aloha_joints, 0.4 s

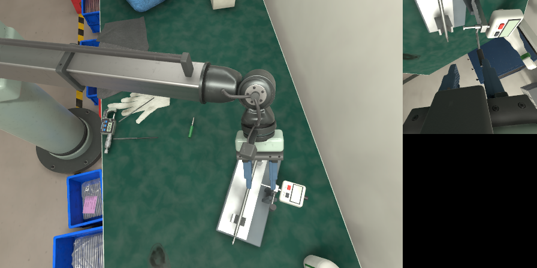R joints -67 98 274 284 -40 -79 -93, 619 964 238, 70 1 -72, 24 94 25, 42. Camera 685 824 781, -35 4 -93, 17 99 -2
[-1.161, 1.708, 0.274, 0.284, -0.704, -1.381, -1.615, 0.45]

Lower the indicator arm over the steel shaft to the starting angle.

[-1.142, 1.677, 0.296, 0.306, -0.798, -1.394, -1.644, 0.45]
